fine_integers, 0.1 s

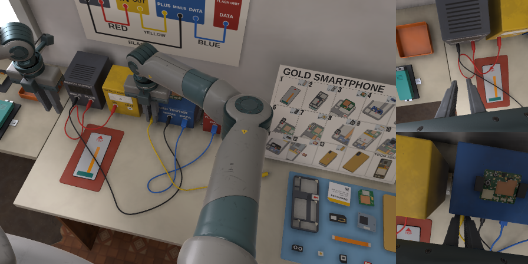R 656 33 52, -2 0 -100, 1 -100 0, 11. L 569 302 136, 0 0 -100, 0 -100 0, 23. Base. Camera 63 -233 985, 52 10 -85, 23 -97 2
65615,3263,5232,31405,124,-260,1068,56898,30154,13600,-31400,-50,-73,2262,0,0,0

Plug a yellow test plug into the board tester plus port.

66980,3268,5239,31422,103,-16,0,56962,30167,13541,-31394,-50,-54,2262,-10,-3,4
